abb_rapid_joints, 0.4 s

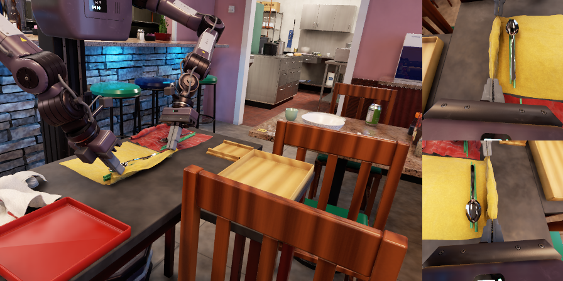R joints 78 66 -120 94 -25 19 -155, 450 -255 44, 15 56 -82, 98 1 18, 2. L joints 65 32 -104 95 -29 -11 -133, 449 -38 44, 16 -56 -81, -98 -1 -18, 2. Torso joints 809. Base. Camera 987 -743 379, -47 82 -33, 85 52 8
T_ROB_R: MoveAbsJ [78.2,66.2,-120.3,94.3,-25.3,18.8,-154.6], vmax, fine, tool0;
T_ROB_R: g_MoveTo 1.6;
T_ROB_L: MoveAbsJ [65.3,31.7,-103.8,94.6,-29.1,-11.0,-133.0], vmax, fine, tool0;
T_ROB_L: g_MoveTo 1.6;
Set_torso [809.4];
Set_base [0.0,0.0,0.0];

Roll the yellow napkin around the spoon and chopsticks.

T_ROB_R: MoveAbsJ [76.0,73.5,-121.2,103.6,-17.5,9.1,-160.8], vmax, fine, tool0;
T_ROB_R: g_MoveTo 2.8;
T_ROB_L: MoveAbsJ [64.0,33.8,-106.8,102.3,-22.0,-23.7,-138.2], vmax, fine, tool0;
T_ROB_L: g_MoveTo 2.8;
Set_base [-0.2,-0.1,0.0];
